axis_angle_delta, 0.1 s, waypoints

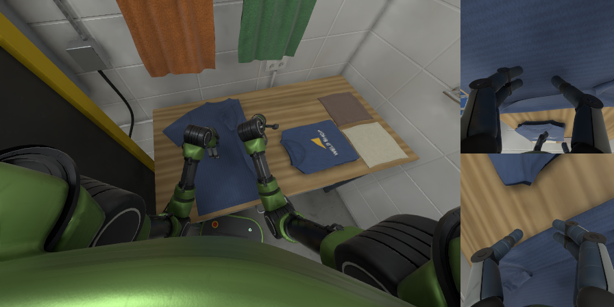R 559 -90 914, 24 -32 -91, -96 2 -27, 47, tips 0 -32 145, 12 32 147, -12 33 147. L 462 126 874, 0 -22 -97, 100 9 -2, 45, tips 0 31 145, 12 -31 147, -12 -31 147. Base. Head 8 62. Camera 97 9 1550, 46 7 -88, 14 -99 0

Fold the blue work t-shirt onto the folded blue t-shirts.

right position: -3.3 1.7 -0.5; rotation: 0.27 0.93 0.26 0.5; gripper: 3.8; thumb: 0.0 0.1 0.0; index: 0.0 -0.1 0.0; middle: 0.0 -0.1 0.0
left position: 2.5 3.2 -0.3; rotation: 0.55 -0.32 0.77 0.9; gripper: 4.5; thumb: 0.0 0.0 0.0; index: 0.0 0.0 0.0; middle: 0.0 0.0 0.0
base: 0.0 0.1 -0.1
head: -0.2 0.0
